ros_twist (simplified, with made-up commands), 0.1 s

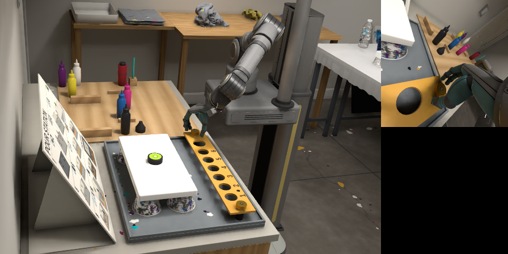R 348 357 60, 0 -1 -100, 58 -81 1, 44, tips 13 11 104, 20 68 105, 3 67 105. Base. Camera 772 1614 741, -27 -85 -45, -96 26 10

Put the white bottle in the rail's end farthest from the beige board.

twist: {linear: {x: 0.000, y: 0.000, z: 0.000}, angular: {x: 0.00, y: 0.00, z: 0.00}}
gripper: {position: 0.045}
thumb: {thumb_x: 0.000, thumb_y: 0.000, thumb_z: 0.000}
index: {index_x: -0.014, index_y: -0.003, index_z: -0.001}
middle: {middle_x: 0.000, middle_y: 0.000, middle_z: 0.000}
cmd_vel: {linear: {x: 0.000, y: 0.000}, angular: {z: 0.00}}
